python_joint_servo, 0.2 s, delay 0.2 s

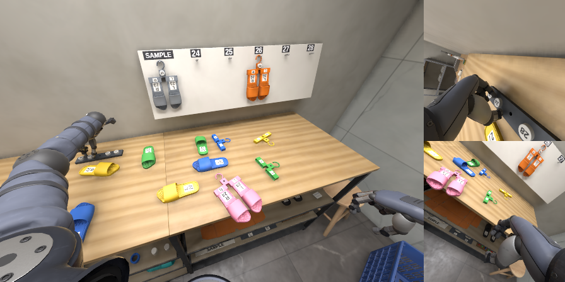R joints 67 93 -68 127 92 -50 -2, 420 -324 126, 1 2 -100, 82 57 2, 39, tips 15 20 124, 24 73 125, 6 74 125, -10 40 67, -21 39 59. L joints 62 65 -60 38 38 -87 66, 405 778 27, -34 -5 -94, 14 -99 0, 17, tips 15 -24 124, 15 -69 125, 6 -44 74, -10 -40 66, -22 -39 60. Torso joints 671. Base. Head 19 40. Camera 130 27 542, 73 25 -64, 32 -95 0
right.servo_j([1.174, 1.628, -1.193, 2.214, 1.606, -0.879, -0.028])
right.gripper.move(0.039)
right.move_thumb(0.015, 0.020, 0.124)
right.move_index(0.024, 0.073, 0.125)
right.move_middle(0.006, 0.074, 0.125)
right.move_ring(-0.010, 0.040, 0.067)
right.move_little(-0.021, 0.039, 0.059)
left.servo_j([1.078, 1.127, -1.048, 0.660, 0.668, -1.521, 1.145])
left.gripper.move(0.017)
left.move_thumb(0.015, -0.024, 0.124)
left.move_index(0.015, -0.069, 0.125)
left.move_middle(0.006, -0.044, 0.074)
left.move_ring(-0.010, -0.040, 0.066)
left.move_little(-0.022, -0.039, 0.060)
torso.move(0.671)
base.move(0.000, 0.000, 0.000)
head.move(0.330, 0.697)

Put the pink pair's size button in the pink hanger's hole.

right.servo_j([1.174, 1.627, -1.193, 2.214, 1.605, -0.880, -0.027])
right.move_middle(0.006, 0.073, 0.125)
right.move_ring(-0.010, 0.040, 0.066)
right.move_little(-0.021, 0.040, 0.059)
left.servo_j([1.077, 1.125, -1.049, 0.657, 0.668, -1.519, 1.144])
left.gripper.move(0.007)
left.move_thumb(0.015, -0.032, 0.124)
left.move_index(0.015, -0.062, 0.126)
left.move_middle(0.006, -0.043, 0.074)
left.move_little(-0.021, -0.039, 0.060)
head.move(0.332, 0.697)
